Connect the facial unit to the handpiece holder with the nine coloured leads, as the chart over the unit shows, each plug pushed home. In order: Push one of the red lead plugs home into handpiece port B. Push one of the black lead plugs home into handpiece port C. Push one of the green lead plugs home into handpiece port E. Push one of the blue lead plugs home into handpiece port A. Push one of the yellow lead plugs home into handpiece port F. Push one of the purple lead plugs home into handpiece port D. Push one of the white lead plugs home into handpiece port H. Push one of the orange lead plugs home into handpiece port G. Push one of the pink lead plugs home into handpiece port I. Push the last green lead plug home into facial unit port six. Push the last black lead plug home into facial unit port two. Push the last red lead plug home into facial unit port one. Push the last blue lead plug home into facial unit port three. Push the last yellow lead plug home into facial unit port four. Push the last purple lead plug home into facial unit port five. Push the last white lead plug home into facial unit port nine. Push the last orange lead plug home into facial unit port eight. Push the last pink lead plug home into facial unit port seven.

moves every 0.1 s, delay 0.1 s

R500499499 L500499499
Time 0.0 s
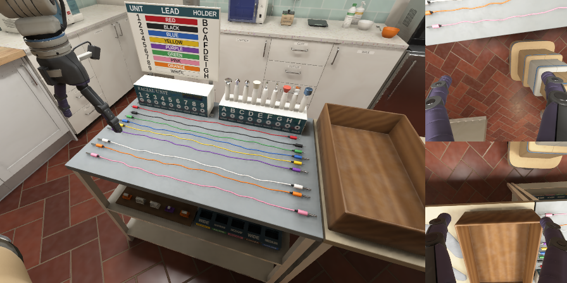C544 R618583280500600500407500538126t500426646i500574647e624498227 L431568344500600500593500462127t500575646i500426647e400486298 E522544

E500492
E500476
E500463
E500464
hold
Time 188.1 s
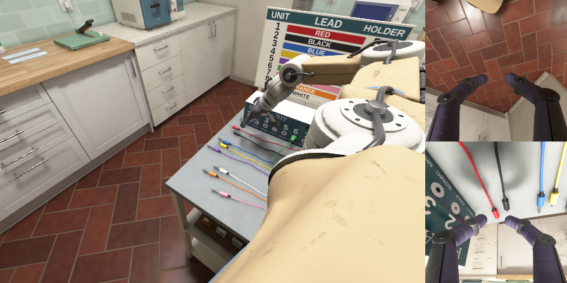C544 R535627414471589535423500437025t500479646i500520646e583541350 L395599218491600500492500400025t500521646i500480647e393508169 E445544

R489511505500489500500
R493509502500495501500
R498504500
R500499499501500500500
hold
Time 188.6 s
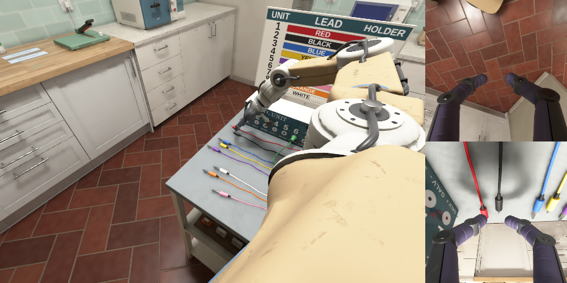C544 R530633416466589530432499426025t500479646i500520646e579541353 L395599217491600500492500400025t500521646i500480647e393508169 E445544

hold
R498508499500497500500t500502500i500498500
R495517499500494500500t500507498i500491497
R495519498t500503499i500497499
R498515498501498500500t500507498i500490497
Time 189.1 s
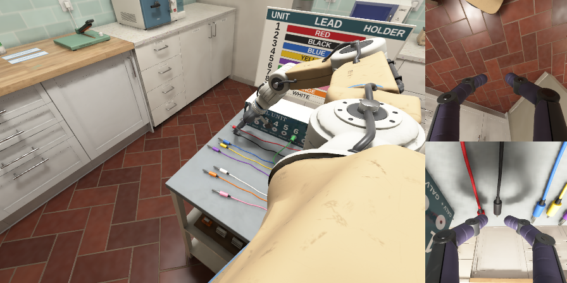C544 R529638416465589528437499423016t500483645i500516645e575543355 L395599218491600500492500400025t500521646i500480647e393508169 E445544

R501510498t500498501i500503502
R501507498i500504502
R501504499
Rt500497501
Rt500496501i500504501
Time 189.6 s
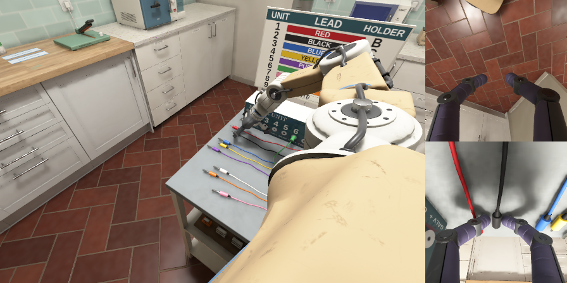C544 R529642417465589529437500422015t500484645i500516646e573544356 L395599218491600500492500400025t500521646i500480647e393508169 E445544

Rt500496502
Rt500501502i500498502
R500500498t500502501i500498501
Rt500503501i500497501
Rt500505500i500495500
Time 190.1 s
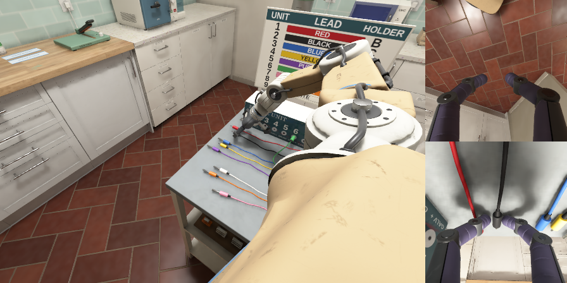C544 R529642417465589529437500422014t500484646i500515647e573544356 L395599218491600500492500400025t500521646i500480647e393508170 E445544

Rt500505500i500495500
Rt500503500i500499500
Rt500508496i500488495
Rt500516492i500477488
R500501498499501500500t500521488i500469482
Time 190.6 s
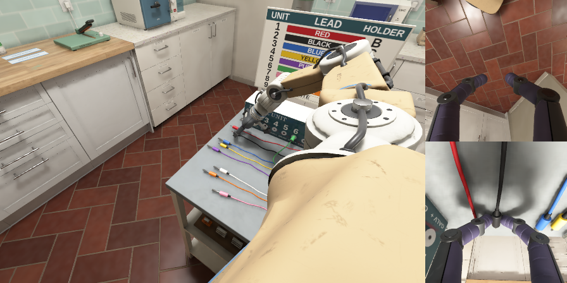C544 R529642417465589529437501422008t500488646i500513646e573544356 L395599218491600500492500400025t500521646i500480647e393508169 E445544

R500497498499503500500t500520490i500470483
R501494497500506500500
R501490497500512500500t500516492i500474486
R501487496500516500500t500510496i500482492
R501487496500518500500t500507497i500486494
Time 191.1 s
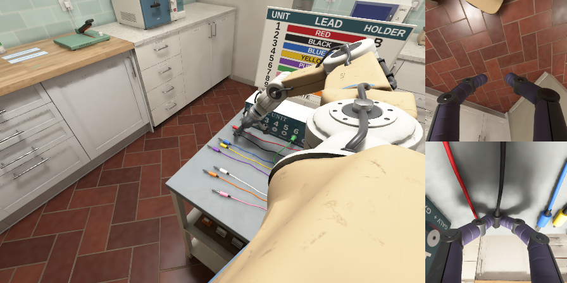C544 R529640416469589533427500431006t500489645i500512646e576543354 L395599217491600500492500400025t500521646i500480647e393508169 E445544

R502488495500519500500
R502489494500519500500t500509496i500485494
R503490494500518500500i500487494
R504490494500518500500
R504490494500518500500
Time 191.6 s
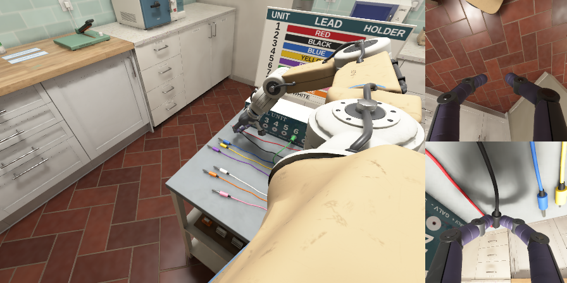C544 R531635414482589542408500461007t500488645i500512646e578541353 L395599218491600500492500400025t500521646i500480647e393508169 E445544

R504491493500518499500
R505492493500518499500
R505493493500519500500t500510496i500485494
R506494493500519500500t500512495i500482492
R508495495500518500500t500511495i500484493
